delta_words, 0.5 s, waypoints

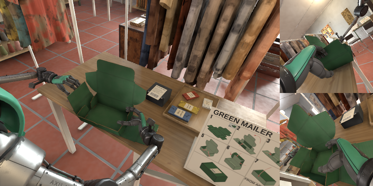R -30 623 529, -92 18 35, 37 8 92, 82, tips 15 -2 124, 24 95 126, 8 94 125, -10 40 66, -22 39 60. L -316 624 672, 69 67 -28, -64 74 20, 63, tips 15 -8 125, 21 -86 125, 4 -86 126, -12 -87 122, -26 -82 111. Base. Camera 714, 5 66 75, 100 -7 0

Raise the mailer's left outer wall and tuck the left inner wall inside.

R right 1 down 10 away 4 tipaway 6 tipright 2 close 37t501529499i499485501m499484499r500500497l501500497 L right 0 close 1t500500500i500501500m500500500r500500500l499496499 B500500500
